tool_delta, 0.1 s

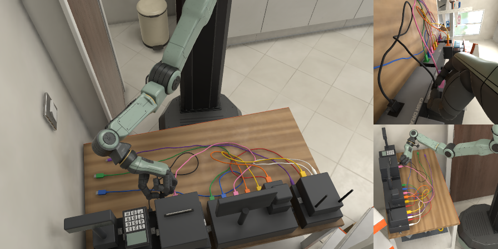R -94 990 358, 23 67 -71, 96 -5 26, 3, tips 23 40 128, 24 70 131, 8 54 76, -13 52 67. Base. Camera 1108, -1 84 55, 100 2 0

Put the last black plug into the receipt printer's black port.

R496500505500500500497t501515492i503485492m500500500r500500500 B500500500
